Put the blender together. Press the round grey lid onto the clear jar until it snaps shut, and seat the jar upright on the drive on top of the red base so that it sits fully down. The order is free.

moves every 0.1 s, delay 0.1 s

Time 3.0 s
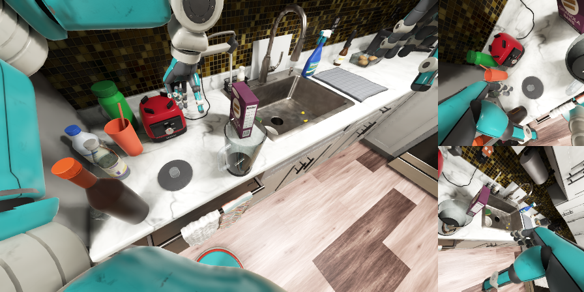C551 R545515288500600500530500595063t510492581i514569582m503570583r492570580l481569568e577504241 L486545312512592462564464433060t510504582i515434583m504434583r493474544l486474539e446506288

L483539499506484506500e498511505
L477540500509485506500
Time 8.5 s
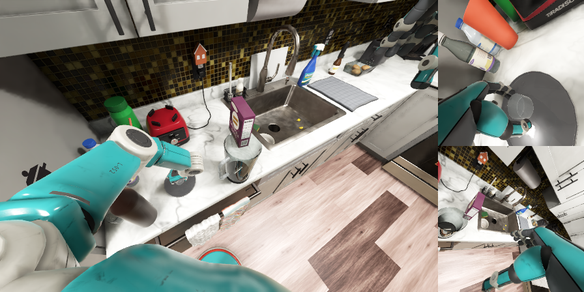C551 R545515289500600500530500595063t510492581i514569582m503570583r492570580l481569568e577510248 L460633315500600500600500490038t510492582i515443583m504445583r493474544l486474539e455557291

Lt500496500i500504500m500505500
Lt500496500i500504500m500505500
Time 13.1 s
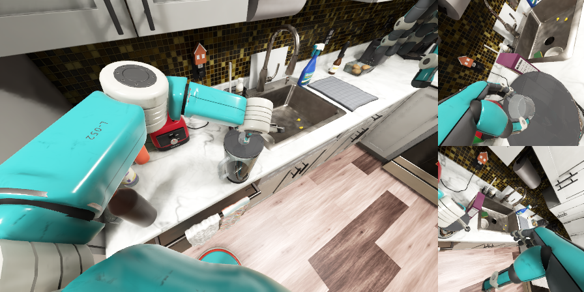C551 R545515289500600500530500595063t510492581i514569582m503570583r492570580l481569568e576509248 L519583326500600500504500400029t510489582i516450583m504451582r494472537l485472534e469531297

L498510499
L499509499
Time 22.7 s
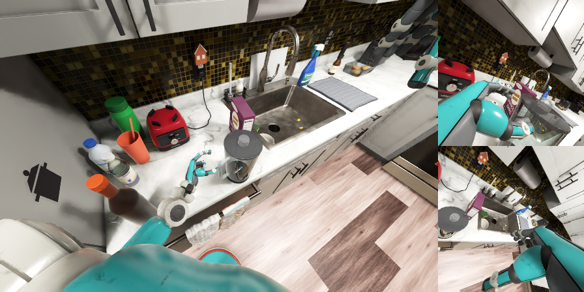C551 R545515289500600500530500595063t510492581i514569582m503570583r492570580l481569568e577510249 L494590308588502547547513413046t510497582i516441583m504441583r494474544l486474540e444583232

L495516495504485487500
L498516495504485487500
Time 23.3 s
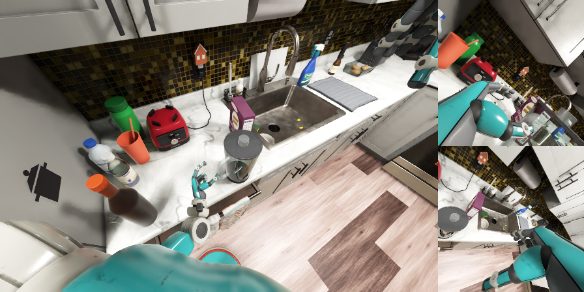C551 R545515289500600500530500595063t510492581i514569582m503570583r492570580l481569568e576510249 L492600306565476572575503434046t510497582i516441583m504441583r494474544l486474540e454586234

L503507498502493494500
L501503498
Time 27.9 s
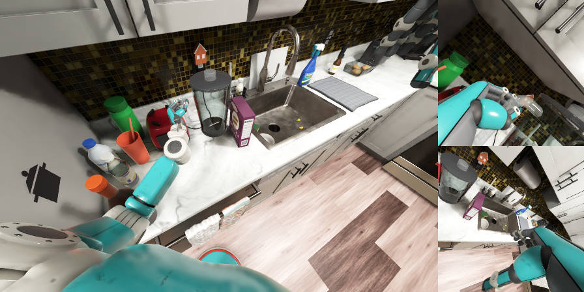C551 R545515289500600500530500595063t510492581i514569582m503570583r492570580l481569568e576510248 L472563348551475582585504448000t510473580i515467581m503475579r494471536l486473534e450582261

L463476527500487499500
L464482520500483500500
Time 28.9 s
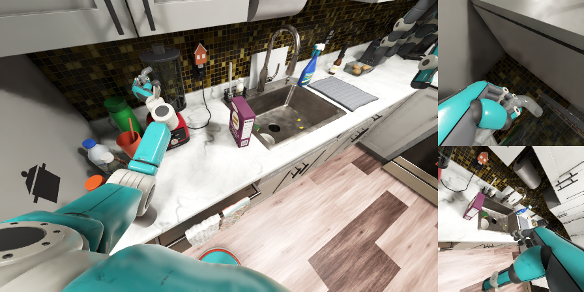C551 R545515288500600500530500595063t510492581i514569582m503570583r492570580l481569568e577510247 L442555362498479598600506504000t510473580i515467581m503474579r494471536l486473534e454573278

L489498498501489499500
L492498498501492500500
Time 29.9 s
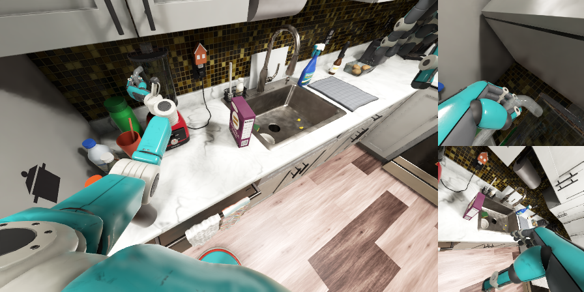C551 R545515288500600500530500595063t510492581i514569582m503570583r492570580l481569568e577509247 L436555363479478595597506522000t510473580i515467581m503474579r494471536l486473534e456570282

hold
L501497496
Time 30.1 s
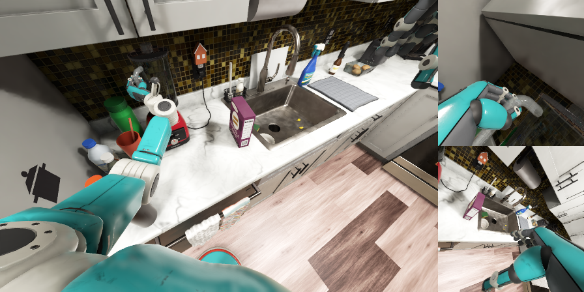C551 R545515288500600500530500595063t510492581i514569582m503570583r492570580l481569568e577509247 L436555363480478595597506522000t510473580i515467581m503474580r494471536l486473534e456570282

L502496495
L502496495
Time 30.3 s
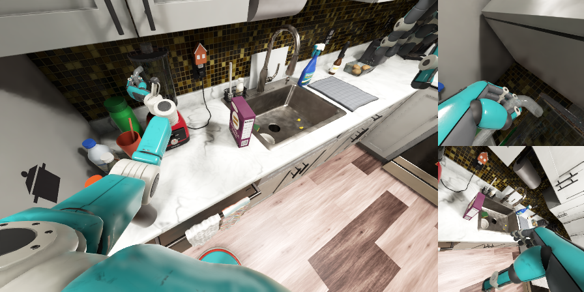C551 R545515288500600500530500595063t510492581i514569582m503570583r492570580l481569568e577509247 L436555362480478595597506522000t510473580i515468581m503474580r494471536l486473534e456570282

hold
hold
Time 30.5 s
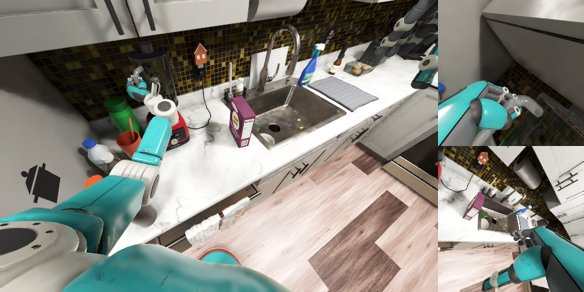C551 R545515288500600500530500595063t510492581i514569582m503570583r492570580l481569568e577509247 L436555362480478595597506522000t510473580i515468581m503474580r494471536l486473534e456570281

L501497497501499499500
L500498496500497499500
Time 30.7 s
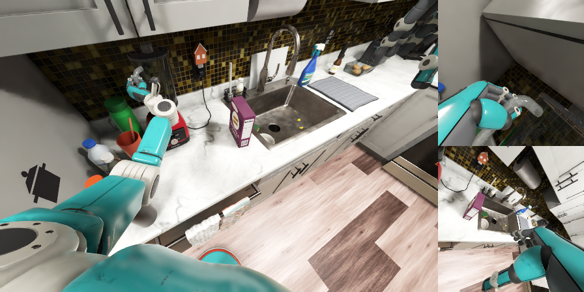C551 R545515288500600500530500595063t510492581i514569582m503570583r492570580l481569568e577509247 L436555362480478595597506522000t510473580i515468581m503474580r494471536l486473534e456570281

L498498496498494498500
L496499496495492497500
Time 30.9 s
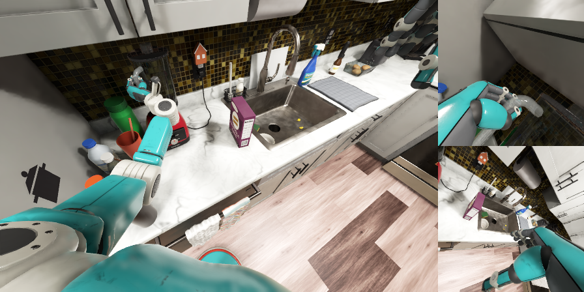C551 R545515288500600500530500595063t510492581i514569582m503570583r492570580l481569568e577509247 L436555362477480595597506525000t510473580i515468581m503474580r494471536l486473534e457570282

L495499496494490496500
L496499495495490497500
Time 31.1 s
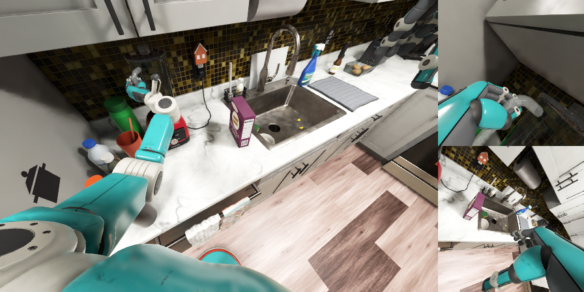C551 R545515288500600500530500595063t510492581i514569582m503570583r492570580l481569568e577509247 L435556362472484595596505529000t510473580i515468581m503474580r494471536l486473534e458569283

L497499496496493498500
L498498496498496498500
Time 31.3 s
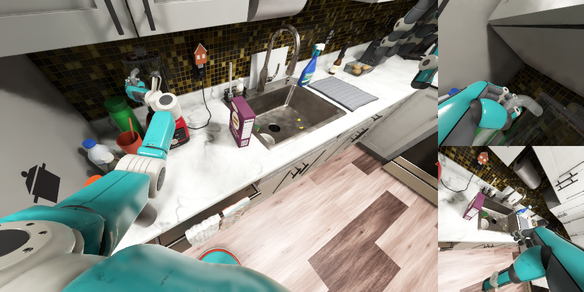C551 R545515288500600500530500595063t510492581i514569582m503570583r492570580l481569568e577509247 L434556361463491593593505537000t510473580i515468581m503474580r494471536l486473534e460568284

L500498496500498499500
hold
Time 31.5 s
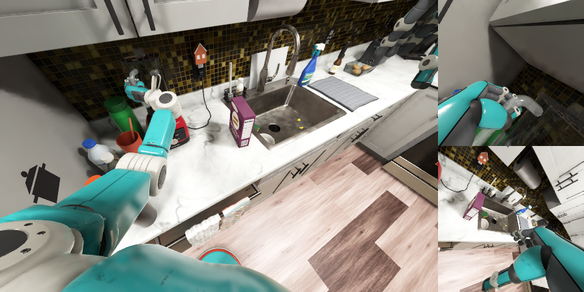C551 R545515288500600500530500595063t510492581i514569582m503570583r492570580l481569568e577509247 L433556361461493592592505539000t510473580i515468581m504474580r494471536l486473534e460567284

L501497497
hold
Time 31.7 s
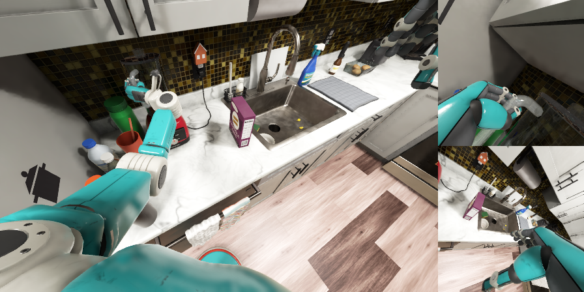C551 R545515288500600500530500595063t510492581i514569582m503570583r492570580l481569568e577509247 L433557361461493592592505540000t510473580i515468581m504474580r494471536l486473534e461567285

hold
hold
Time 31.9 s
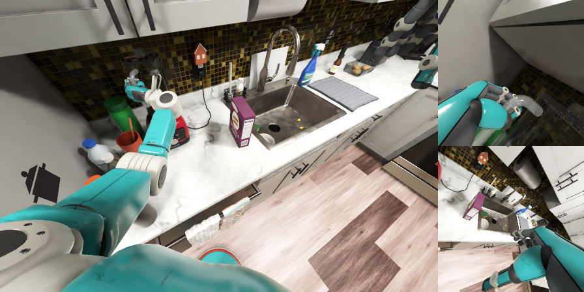C551 R545515288500600500530500595063t510492581i514569582m503570583r492570580l481569568e577509247 L433556361461493592592505539000t510473580i515468581m504474580r494471536l486473534e461567285

L501503496
L502508496
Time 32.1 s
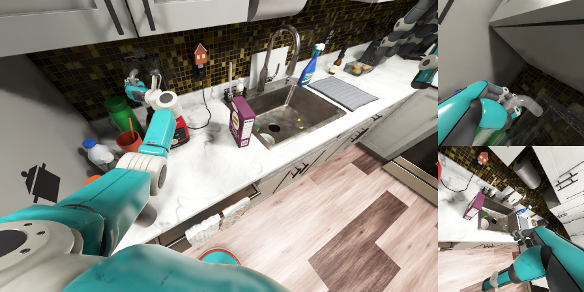C551 R545515288500600500530500595063t510492581i514569582m503570583r492570580l481569568e577509247 L433557361461493592592505539000t510473580i515468581m504474580r494471536l486473534e461567285

L501510498
L500510499
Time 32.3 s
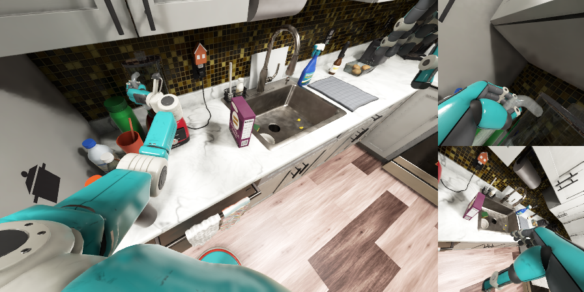C551 R545515288500600500530500595063t510492581i514569582m503570583r492570580l481569568e577509247 L434559361461493592592505539000t510473580i515468581m504474580r494471536l486473534e461567284

L499507500502500500500
L499504499503500501500
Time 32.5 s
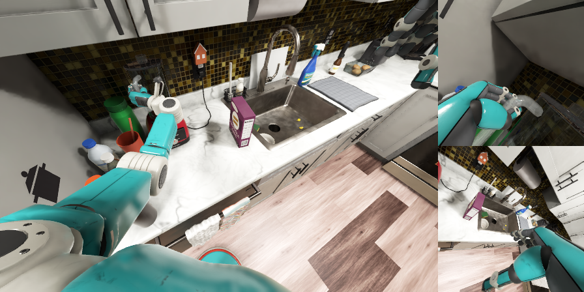C551 R545515288500600500530500595063t510492581i514569582m503570583r492570580l481569568e577509247 L433562362461493592592505540000t510473580i515468581m504474580r494471536l486473534e461567285

L501505495505500501500
L503507490507500502500
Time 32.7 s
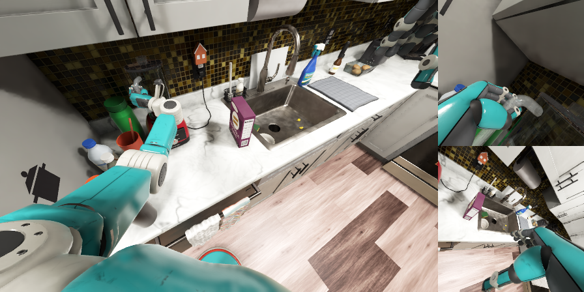C551 R545515288500600500530500595063t510492581i514569582m503570583r492570580l481569568e577509247 L433563362461492592592505540000t510473580i515468581m504474580r494471536l486473534e461566285

L504508488507500502500
L504508487507500503500
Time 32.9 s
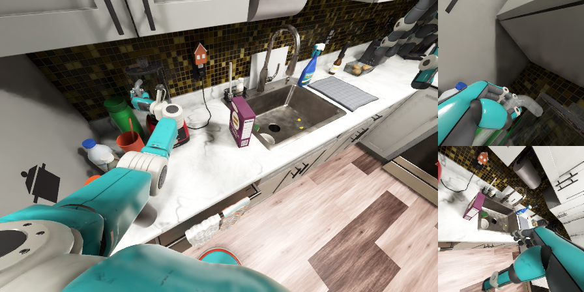C551 R545515288500600500530500595063t510492581i514569582m503570583r492570580l481569568e577509247 L433565360461487591592505540000t510473580i515468581m504474580r494471536l486473534e461567285

L504507488506500503500
L504506490506500502500
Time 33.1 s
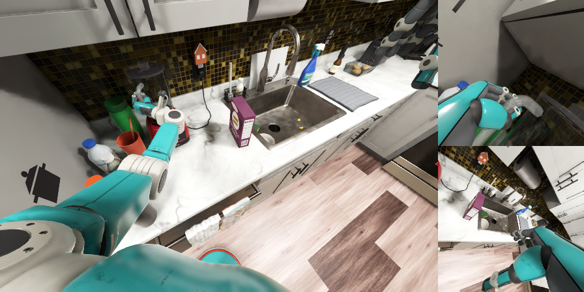C551 R545515288500600500530500595063t510492581i514569582m503570583r492570580l481569568e577509247 L434568358461482590591506540000t510473580i515468581m504474580r494471536l486473534e461568284

L503502493
L501499495
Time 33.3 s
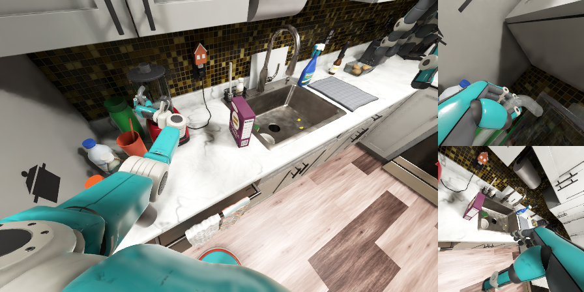C551 R545515288500600500530500595063t510492581i514569582m503570583r492570580l481569568e577510248 L435569357462479590591506540000t510473580i515468581m504474580r493471536l486473534e461569283

hold
hold
hold
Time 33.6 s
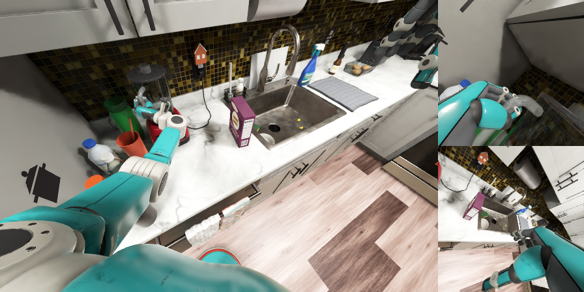C551 R545515288500600500530500595063t510492581i514569582m503570583r492570580l481569568e577510248 L435569357462479590591505540000t510473580i515468581m504474580r493471536l486472534e461569283

L500498497500500500500t502472481i497512493m500503499
Lt499489495i499504498m500501499r500500501
Lt500501500i500499500m500499500r500500501
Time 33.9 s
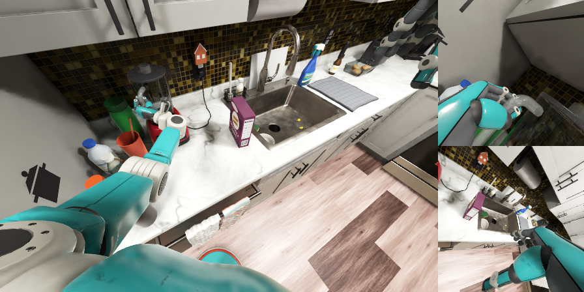C551 R545515288500600500530500595063t510492581i514569582m503570583r492570580l481569568e577510248 L435569357462480590591506540000t510473580i515468581m503474580r493471536l486472534e461569283

Lt500503500i500497500m500497500r500501500
L501498497t500505500i500496500m501495500r500500499
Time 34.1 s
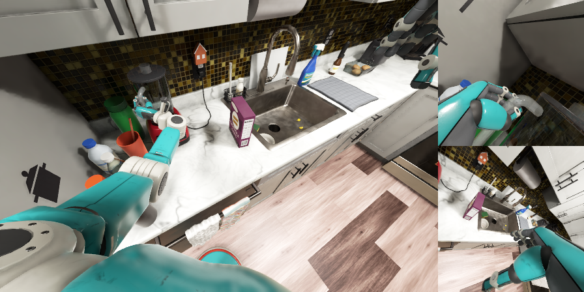C551 R545515289500600500530500595063t510492581i514569582m503570583r492570580l481569568e577510248 L435569357462479590591506540000t510474580i515466581m503473580r494471537l486472534e461569283

Lt500518501i501482501m502475502r500500502l500500502
Lt499520501i501482501m501478502r500502505l500501503
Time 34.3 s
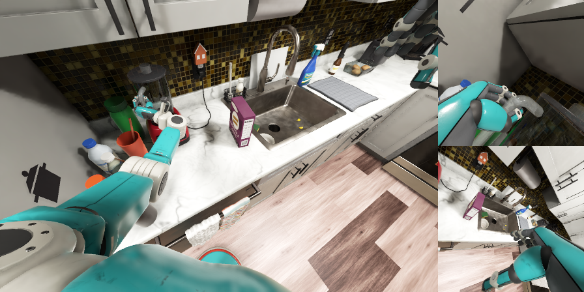C551 R545515289500600500530500595063t510492581i514569582m503570583r492570580l481569568e577510248 L435569357462479590591506540000t510477580i515463581m504470580r494471536l486472534e461569283

Lt500513501i500487501m501481502r500503505l500501502
Lt500504501m500493501r500501504l501502502
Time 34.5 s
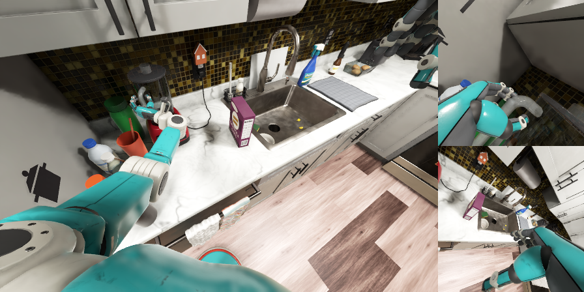C551 R545515289500600500530500595063t510492581i514569582m503570583r492570580l481569568e576510248 L435569357462479590591506540030t510490581i516450582m505452582r494472539l486473536e461569284

Lt500498501r500501503l501501502
L499499497r500500504l500501503
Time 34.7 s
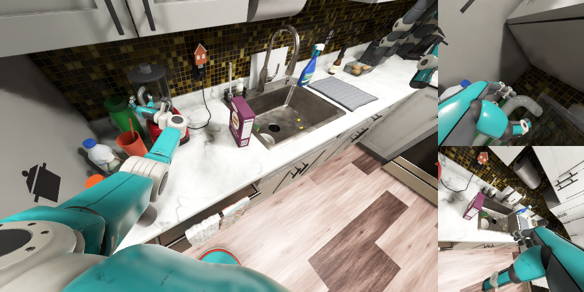C551 R545515289500600500530500595063t510492581i514569582m503570583r492570580l481569568e576510248 L435569357462479590591506540034t510492582i515448582m505448583r494473541l486474537e461569284

L501499493r500500504l500500502
L503499487r499500504
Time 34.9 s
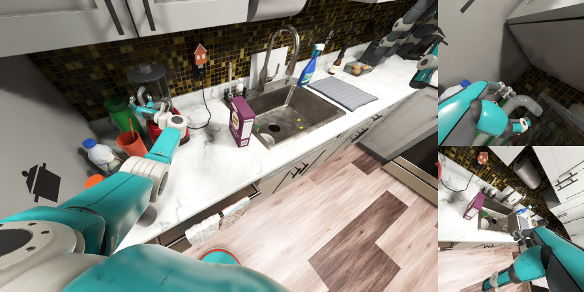C551 R545515289500600500530500595063t510492581i514569582m503570583r492570580l481569568e576510248 L435569357462479590591506540033t510491582i515448582m505448583r494474544l486475539e461569283

L507498477r499500500
L512498470m499499500r500500499e496520475
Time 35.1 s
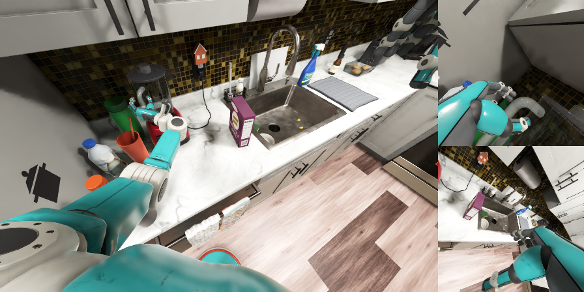C551 R545515289500600500530500595063t510492581i514569582m503570583r492570580l481569568e576510248 L436569354462479590591506540033t510490582i515448582m505448583r493474546l486474539e460572281

L518497470
L522496475r500500499
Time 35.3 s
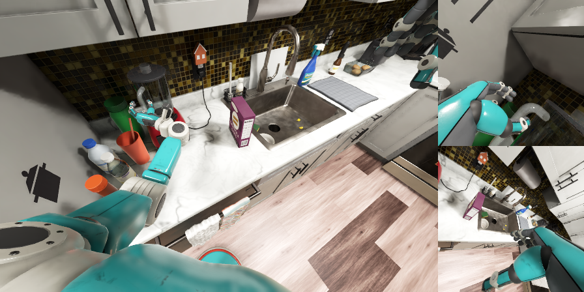C551 R545515289500600500530500595063t510492581i514569582m503570583r492570580l481569568e577510248 L439569348462479590591506540033t510490582i515448582m504448583r493474545l486474539e459577275

L519496483r500500499
L513497489e503502497
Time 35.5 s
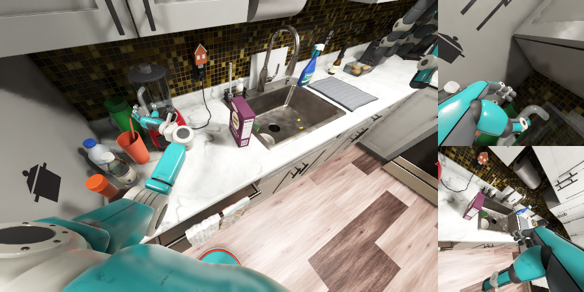C551 R545515289500600500530500595063t510492581i514569582m503570583r492570580l481569568e577510248 L444568344462479590591506540033t510490582i515448582m504447583r493474544l486474539e460579271

L507498494e499500500
hold
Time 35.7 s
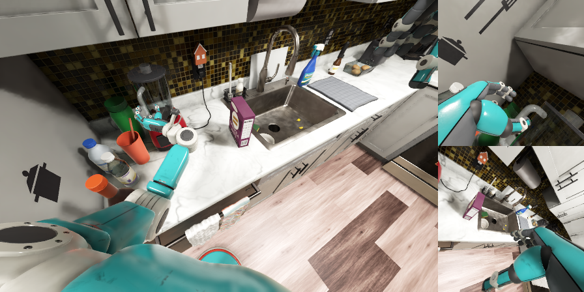C551 R545515289500600500530500595063t510492581i514569582m503570583r492570580l481569568e576510248 L446568342462479590591506540033t510490582i515448582m504447583r493474544l486474539e461580270

hold
hold
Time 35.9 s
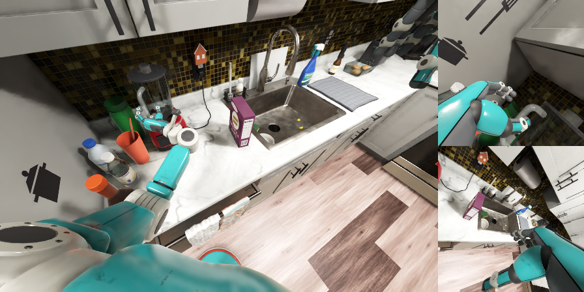C551 R545515289500600500530500595063t510492581i514569582m503570583r492570580l481569568e576510248 L446568342462479590591506540033t510490582i515448582m504447583r493474544l486474539e460580269

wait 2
L499499499
L499500500
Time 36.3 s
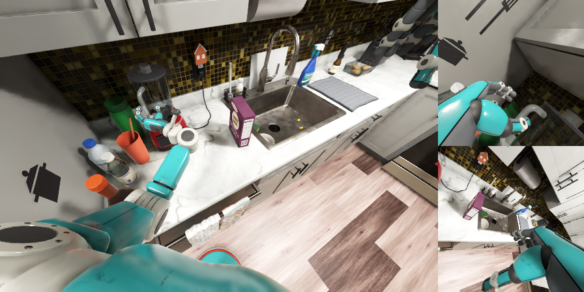C551 R545515289500600500530500595063t510492581i514569582m503570583r492570580l481569568e576510248 L446568342462479590591506540033t510490582i515448582m504447583r493474544l486474539e460580269

L499500501
L499500500
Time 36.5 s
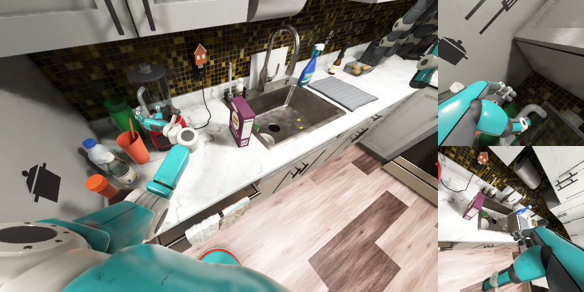C551 R545515289500600500530500595063t510492581i514569582m503570583r492570580l481569568e576510248 L446568342462479590591506540033t510490582i515448582m504447583r493474544l486474539e460580270

hold
hold
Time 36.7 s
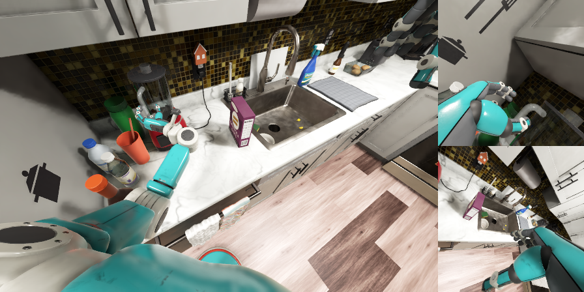C551 R545515289500600500530500595063t510492581i514569582m503570583r492570580l481569568e576510248 L446568342462479590591506540033t510490582i515448582m504447583r493474544l486474539e461580270

hold
hold
